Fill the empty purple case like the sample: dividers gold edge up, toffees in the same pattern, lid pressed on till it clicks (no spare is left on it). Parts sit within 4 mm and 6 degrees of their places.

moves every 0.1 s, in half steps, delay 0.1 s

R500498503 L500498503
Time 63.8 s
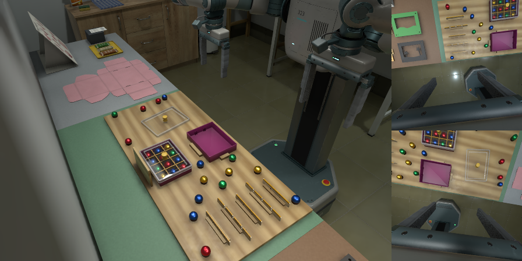C540 R514632502500600500445500584128e485576581 L583610395500600500445500584128e665557378

B504500500
B513501498
B526502497
B537502495
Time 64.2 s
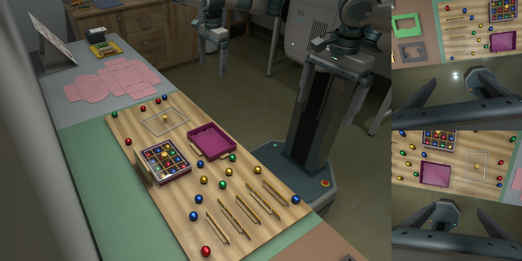C540 R512631501500600500446500584128e483576580 L580609394499600500445500584128e662557376

R495504496 B544502495
B546502494
B544503495
B538502495
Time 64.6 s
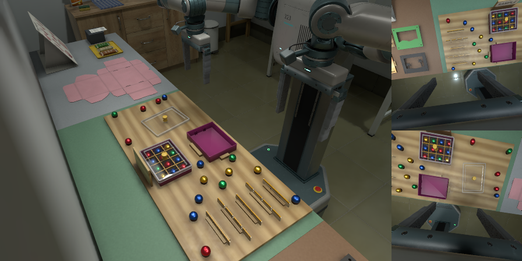C540 R495632491500600500447500585128e470576571 L561611383500600500447500585128e646557366

B527502496
B514501498
hold
L508494506
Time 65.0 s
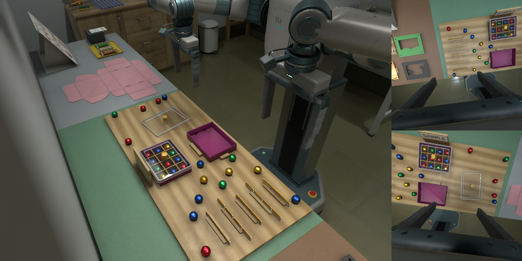C540 R487632486500600500448500585128e461576566 L552610378500600500448500585128e635557358

hold
hold
hold
hold
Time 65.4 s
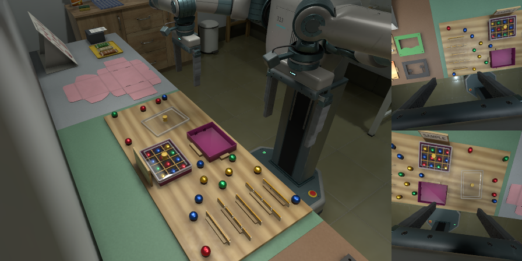C540 R488632487500600500448500585128e461576566 L553610379500600500447500585128e635557359

hold
hold
E499503
E491517
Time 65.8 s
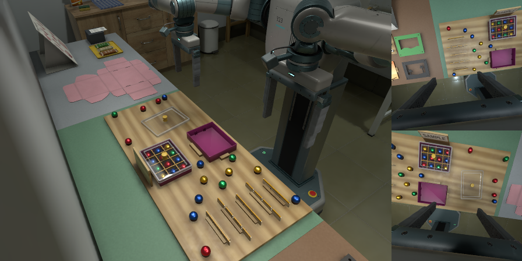C540 R488632487500600500448500585128e461576566 L553610379500600500447500585128e635557359

E480537
E473549
L500498503 E477542
hold
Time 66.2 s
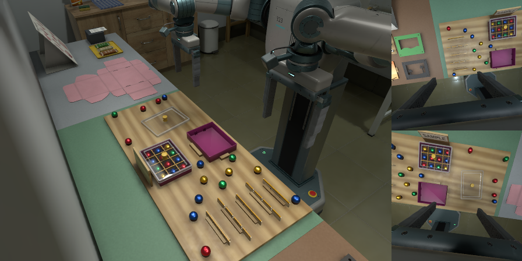C540 R487632487500600500448500585128e461576566 L553610378500600500447500585128e635557359

hold
hold
hold
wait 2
R492500516 L493516500500488500500
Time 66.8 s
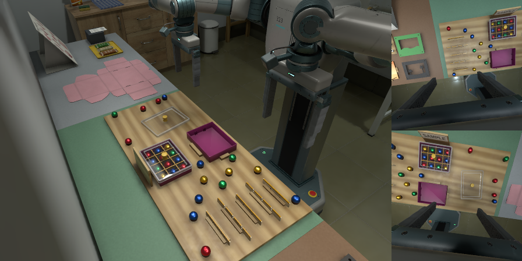C540 R487632487500600500448500585128e461576566 L553610379500600500447500585128e635557359

R481500533 L486536496500476500460
R467500560 L477556492500464500460
R454498580 L472564492500458500460
R446498596 L469568492500456500460
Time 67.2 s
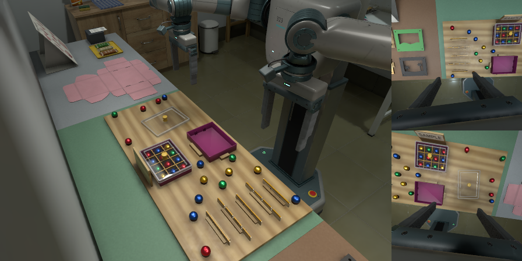C540 R484632492500600500448500585128e461577571 L550617377500600500436500577088e633559358

R442498603 L468570491500454500460e470518495
R442498603 L468572491499454502460e469514497
R446498596 L469572490499452502470
R455498578 L469572490499452502500
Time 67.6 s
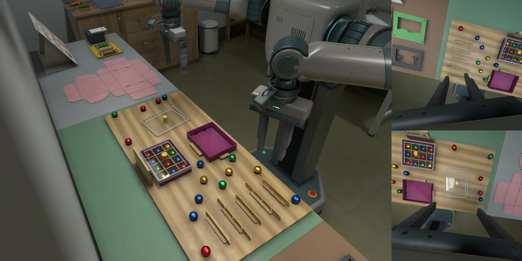C540 R474632509500600500448500585128e464580590 L545629376500600501418500557033e628562357

R468498558 L470574488499452502500
R481498533 L468574487499454502500
Re504498512 L468574487500454500500
L470572488500454500500
